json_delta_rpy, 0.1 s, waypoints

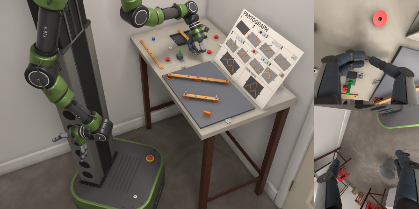R -82 -237 718, -52 -11 -85, 85 -6 -52, 126, tips 0 -75 146, 12 74 147, -12 74 147. L 339 467 823, 3 -2 -100, 77 -64 4, 8, tips 0 14 129, 12 -11 131, -12 -11 130. Base. Camera 608 -1019 1869, -23 69 -69, 96 29 -4

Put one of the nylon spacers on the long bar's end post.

{"right": {"position": {"x": 0.0, "y": -0.2, "z": -0.1}, "rotation": {"roll": 0.3, "pitch": -0.3, "yaw": 0.0}}, "left": {"position": {"x": -0.7, "y": 0.0, "z": 21.6}, "rotation": {"roll": -0.2, "pitch": 0.5, "yaw": 0.0}, "grip": 0.04, "thumb": {"thumb_x": 0.0, "thumb_y": -0.5, "thumb_z": -0.8}, "index": {"index_x": 0.0, "index_y": 1.2, "index_z": -0.6}, "middle": {"middle_x": 0.0, "middle_y": 0.8, "middle_z": -0.1}}, "base": {"forward": 0.1, "left": 1.0, "turn_left": 0.0}}
